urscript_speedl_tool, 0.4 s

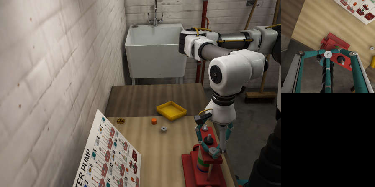R 205 566 494, 0 100 0, 2 0 100, 24, tips 0 -18 198, 16 9 199, -16 9 199. Camera 788, -3 56 83, 100 5 0

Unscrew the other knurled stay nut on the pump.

speedl(in_tool([0.000, 0.002, 0.002, 0.00, 0.00, 0.11]), a=5)
rq_move(218)
set_thumb([0.000, -0.020, 0.005])
set_index([0.028, 0.013, 0.010])
set_middle([-0.033, 0.013, 0.010])
